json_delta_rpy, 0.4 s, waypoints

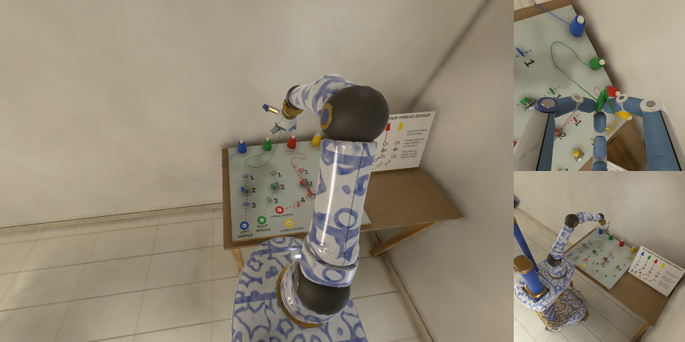R 671 -40 1040, 51 3 -86, 48 -84 25, 11, tips 0 -14 133, 12 8 132, -10 7 131. Base. Head -6 51. Camera 15 142 1570, 62 -7 -78, -11 -99 0

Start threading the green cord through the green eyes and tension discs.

{"arm": {"position": {"x": 0.4, "y": -1.1, "z": 2.8}, "grip": 0.06, "thumb": {"thumb_x": 0.0, "thumb_y": 1.2, "thumb_z": -1.5}, "index": {"index_x": -1.0, "index_y": -1.7, "index_z": -1.1}, "middle": {"middle_x": -0.2, "middle_y": -0.6, "middle_z": -0.3}}, "base": {"forward": 0.1, "left": 0.0, "turn_left": 0.0}, "head": {"pan": 0.1, "tilt": 0.0}}
